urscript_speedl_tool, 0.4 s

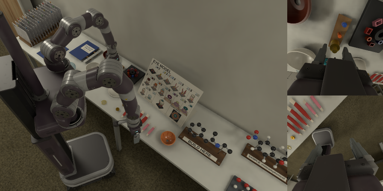R -18 1069 541, 0 100 0, 37 0 -93, 94. L -193 1203 1187, -1 100 -1, 82 0 -57, 53. Base. Camera 1275, 3 80 60, 100 -4 0

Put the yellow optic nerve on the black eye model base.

speedl(in_tool([0.000, 0.000, 0.000, 0.00, 0.00, 0.00]), a=5) # right
rq_move(0) # right
speedl(in_tool([0.001, 0.001, 0.048, 0.01, 0.01, 0.00]), a=5) # left
rq_move(183) # left
set_base([0.000, 0.000, 0.000])
